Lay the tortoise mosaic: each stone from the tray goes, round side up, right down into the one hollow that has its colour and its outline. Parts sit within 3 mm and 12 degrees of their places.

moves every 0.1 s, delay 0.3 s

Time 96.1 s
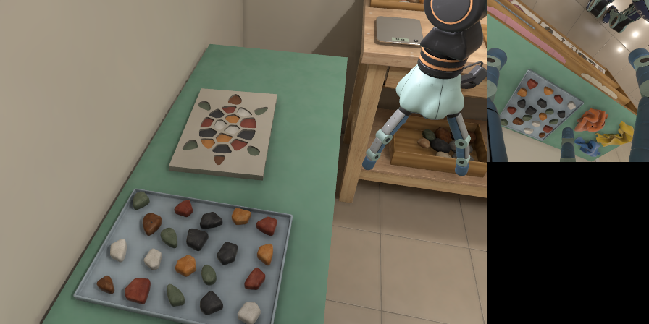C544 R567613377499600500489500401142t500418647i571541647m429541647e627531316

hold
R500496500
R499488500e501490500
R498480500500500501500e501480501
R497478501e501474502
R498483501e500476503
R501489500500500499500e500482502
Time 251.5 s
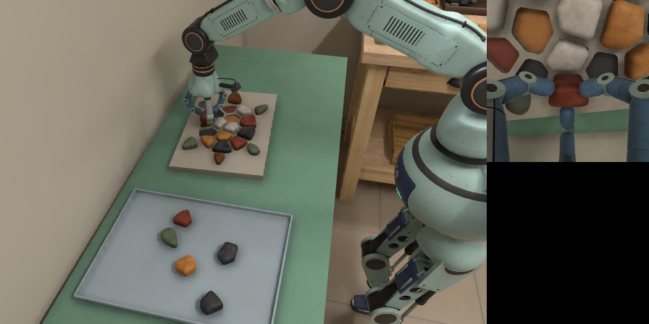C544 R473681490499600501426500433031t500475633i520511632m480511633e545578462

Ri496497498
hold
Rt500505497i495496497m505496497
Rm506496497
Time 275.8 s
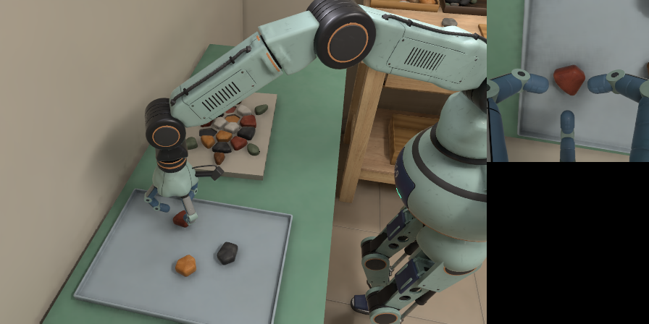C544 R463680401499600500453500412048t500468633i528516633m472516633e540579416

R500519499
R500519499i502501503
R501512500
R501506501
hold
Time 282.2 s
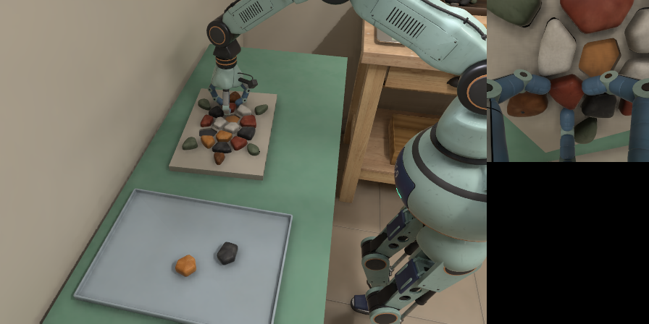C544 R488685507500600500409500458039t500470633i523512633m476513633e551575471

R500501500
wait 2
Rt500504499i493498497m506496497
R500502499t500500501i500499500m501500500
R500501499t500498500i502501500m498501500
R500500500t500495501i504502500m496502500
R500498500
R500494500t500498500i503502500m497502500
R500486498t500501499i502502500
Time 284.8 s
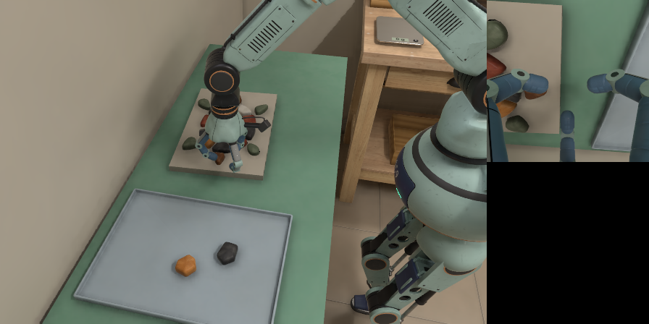C544 R489673431499600500443500418048t500468633i528516633m472515633e555553431

R501506432499486500500
R501511439499488500500
R502514448500490500500
R501513467500493500500
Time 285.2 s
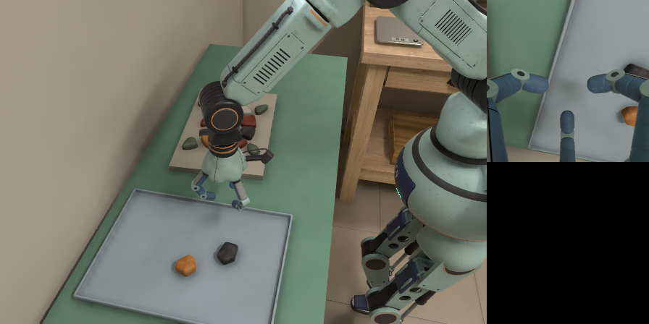C544 R489674400500600501462501408048t500468633i528516633m472515633e555555416

R500510483
R500505494
R501502499499500500500
R500500500
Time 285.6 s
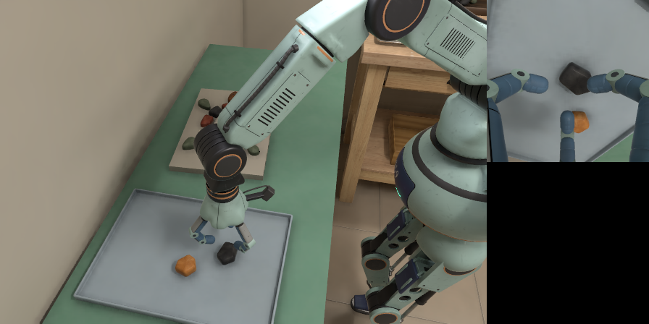C544 R490679378500600502476501403048t500468633i528516633m472516633e553562404

hold
R500502500t500499502i502502504m498502504
R500510500t500497504
R499518500m498502503
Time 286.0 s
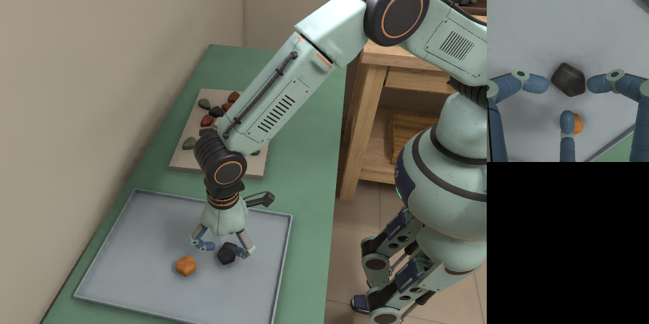C544 R490680377500600501477501403048t500468633i528516633m472516633e552563403

R499517500
R500512500
R500506500
hold
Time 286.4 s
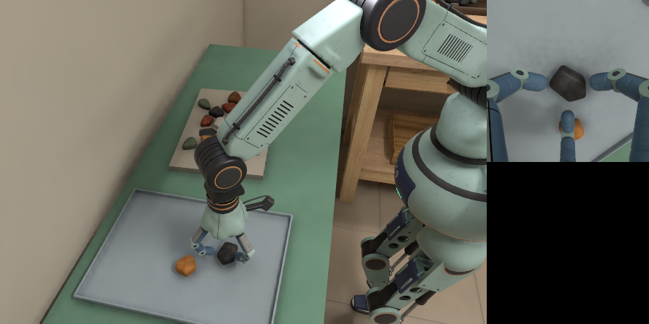C544 R489684377500600500477500403054t500465636i530518636m470517637e551565403

hold
hold
Rt500506496i496498496m504498496
hold
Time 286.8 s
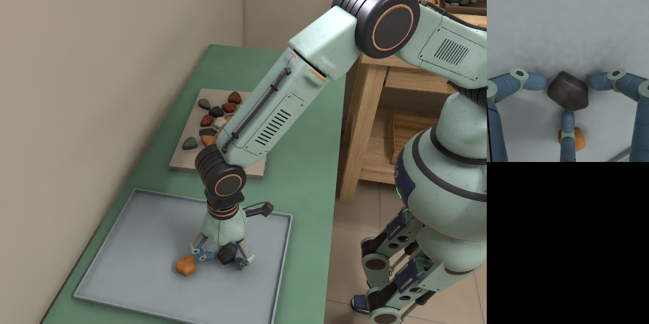C544 R489687377500600500477500403054t500465637i530518637m470518637e550567403

Ri496498497m504498497
Rt500501499i497498499m503498499
Ri495497499m505497499
Ri500499500
Rt500498501i498499499m502499499
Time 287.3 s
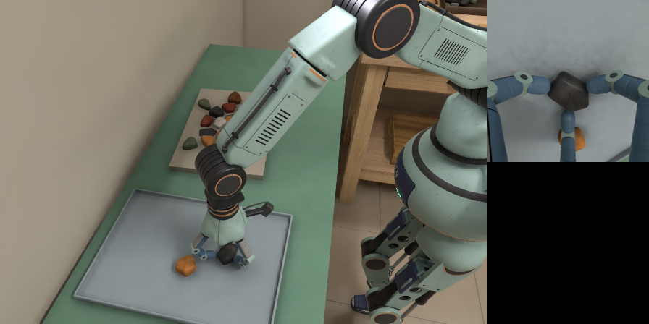C544 R489687377500600500477500403045t500470633i527516633m473516633e550567403

Rt500501500i495497497m504498497
R500500500
R500499500t500502499i494497498m505497498
R500496500m504498499
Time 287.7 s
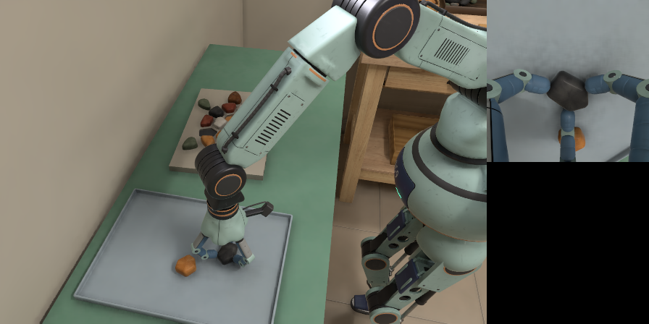C544 R489687377500600500477500403043t500469634i526515633m475514633e550567403

R500492500
R500488500t500503498i495498498m505498498
R500484500i494497497m506497497
R500483502t500504498m507497497
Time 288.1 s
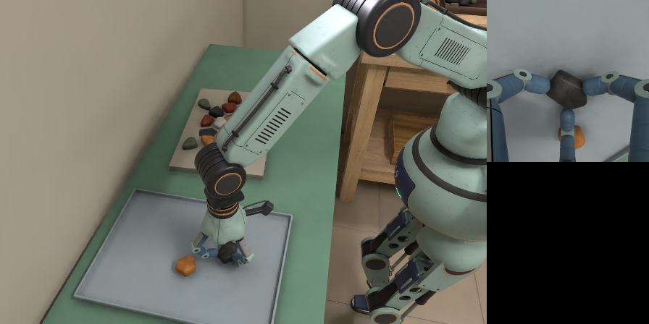C544 R489687377500600500477500403040t500470633i524513632m476513632e550567403

R500485505i493496496m507496496
R499490505t500505498i492496496m508496496
R499495502t500506497i491496495m509495495
Ri490496495
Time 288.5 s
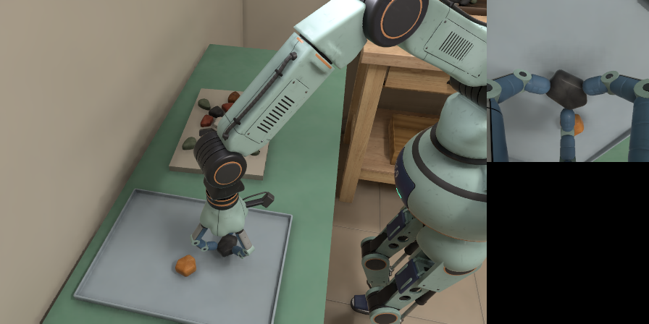C544 R489680377500600500477500403040t500470633i524513632m477513632e552563404

R500500500t500507497i490495495m510494495
Ri489495494m511494494
R500496502500502500500t500508496i488494493
R499489504500505501500
R498487511500514501500
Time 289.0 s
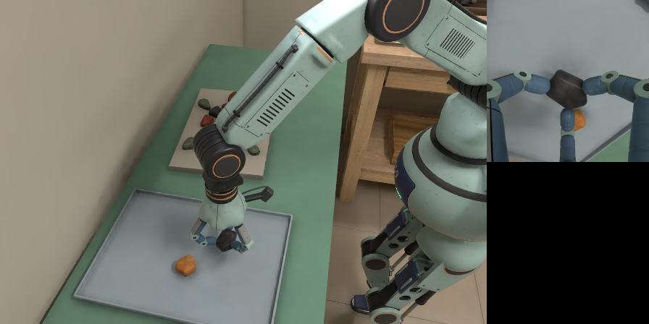C544 R489678378500600500477500403040t500470633i524513632m477513632e553561405

R497491522500527500500
R495496532500540500500
R493499539500548500500
R492500542500552500500
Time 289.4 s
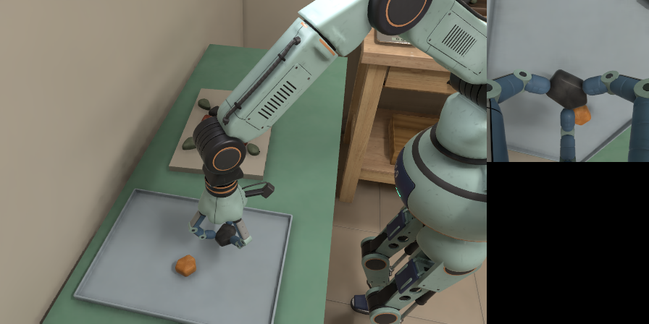C544 R489674381499600500467500406040t500470633i524513632m477513632e554559406

R492500543500553500500
R493500542500552500500m511493493
R493500542500553501500
R493499542501553501500
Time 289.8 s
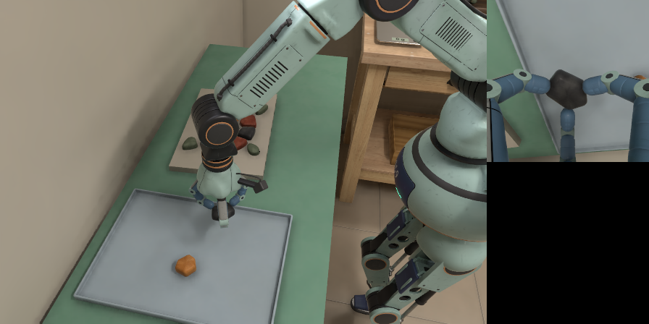C544 R487674394499600500420500439040t500470633i524513632m477513632e553557414

R493499543501553500500
R493500542500553500500
R493500542500553500500
R492500542501553501500
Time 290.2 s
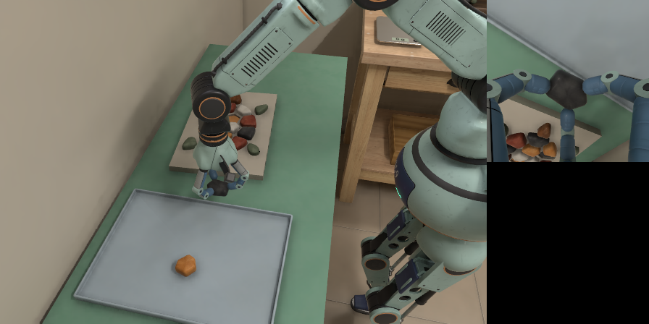C544 R483673415499600500403499524040t500470633i524513632m477513632e552557424

R492500543501553501500
R493500542500553500500
R493499543500554500500
R493500542501552501500
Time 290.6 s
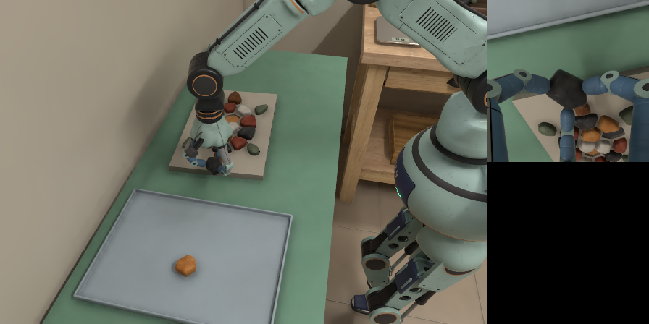C544 R480673434500600500450500587040t500470633i524513632m477513632e551558433

R493500542501553501500
R492500542500553500500
R492501542500553500500
R493504540501550500500
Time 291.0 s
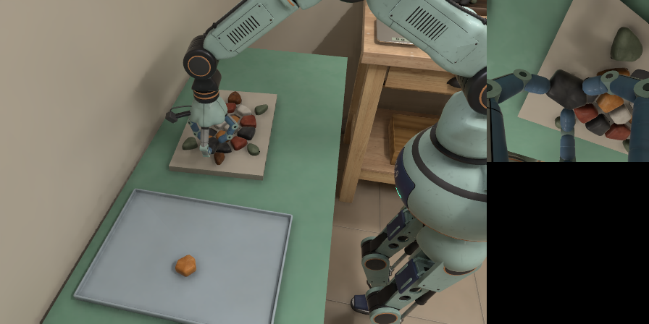C544 R478674452500600500527500596040t500470633i524513632m477513632e549562442

R494508536501545500500
R496510526501534501500
R497510516501520501500
R499507507500509500500
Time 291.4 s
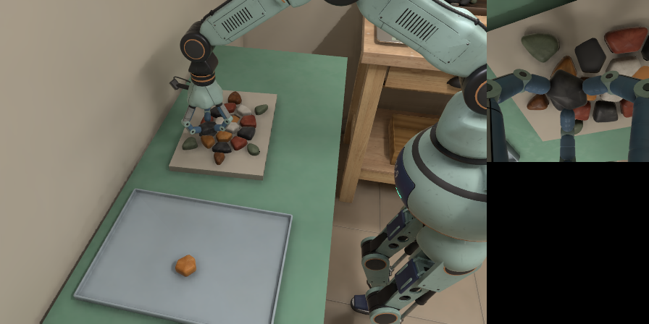C544 R475674468500600500583500556040t500470633i524513632m477513632e547567451

hold
hold
Rm511492493
hold
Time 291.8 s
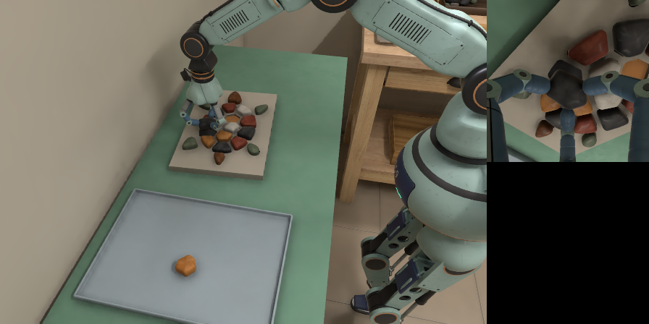C544 R473678478500600500599500516040t500470633i524513632m477513632e546572456

R500504500
R499511499500501501500
R499514499
R500512499
R499508500
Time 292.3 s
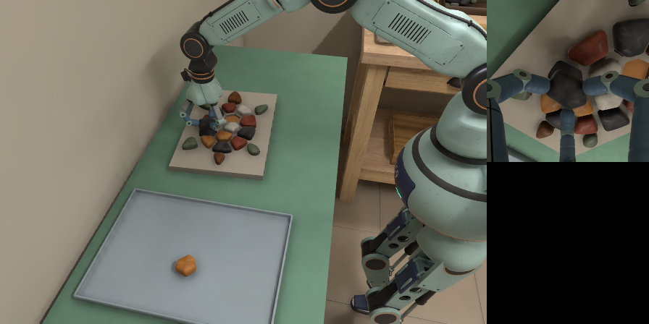C544 R473678478500600500599500516040t500470633i524513632m477513632e546573456

R500505500
R500503500
hold
hold
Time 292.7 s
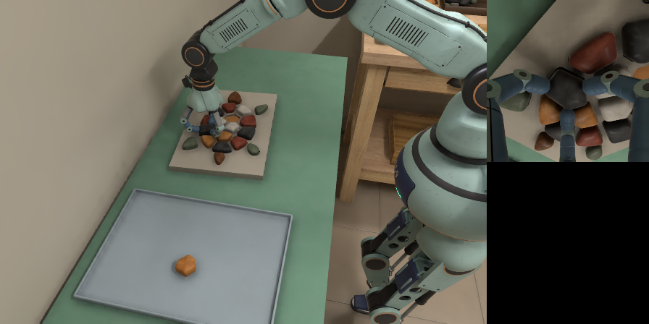C544 R473684478499600500599501515040t500470633i524513632m477513632e545576456

hold
R500500500t500504499i494497497m506496497
R500501500t500500499i499500500m501500500
R500500500t500498503i502501500m498501500
R500499500t500497503
R500497500t500498502m498501500
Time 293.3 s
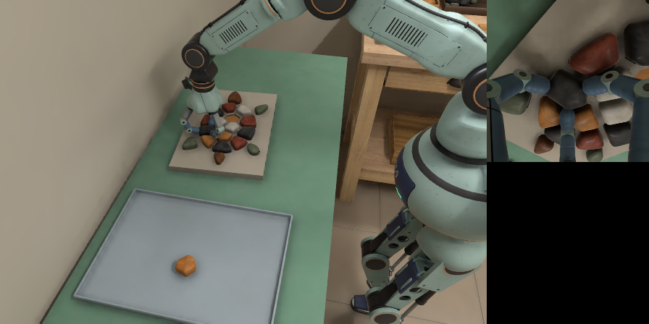C544 R473685478499600500599501515040t500469633i524513632m477513632e544576456

R500494499t500501498i504503501m496503501
R501487498500499500500t500501498
R500481494500498500500m497502501
R499480481500493500500t500499500i501501501
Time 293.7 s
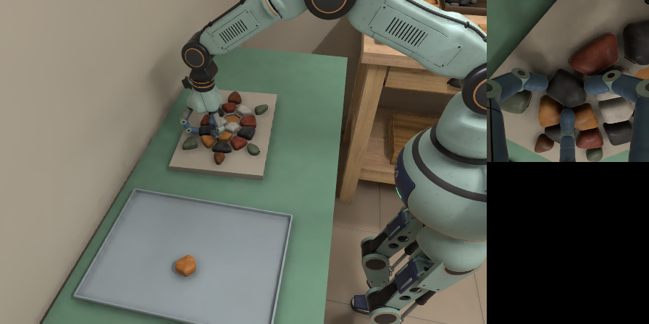C544 R473684478499600500599501515044t500467636i526514632m475514632e545576456

R499484466500487500500
R499488451501481500500
R498491440500476499500
R497495434500474499500
